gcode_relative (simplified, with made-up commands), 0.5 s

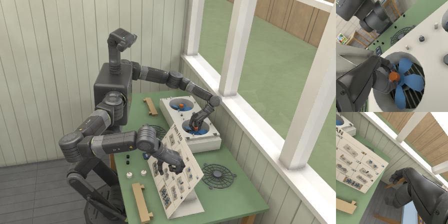R 291 -551 1147, 0 0 -100, 97 25 0, 47, tips 15 16 124, 24 77 126, 6 77 125, -10 40 66, -22 39 59. L 484 121 896, 0 -1 -100, 96 29 0, 23, tips 14 -28 124, 24 -66 125, 6 -65 125, -10 -43 56, -22 -42 51. Base. Camera 228 -1436 2006, 4 84 -54, 100 0 6

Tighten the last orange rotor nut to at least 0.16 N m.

T1 G91 G1 X0.1 Y0.7 Z0.3 A0.0 B0.0 C0.0 S46.9
T2 G91 G1 X0.0 Y0.8 Z0.1 A-0.1 B-0.3 C-0.4 S7.8
T2 M100 (thumb) -1.1 4.1 0.5
T2 M100 (index) 0.4 -4.3 1.1
T2 M100 (middle) 0.0 -1.7 0.1
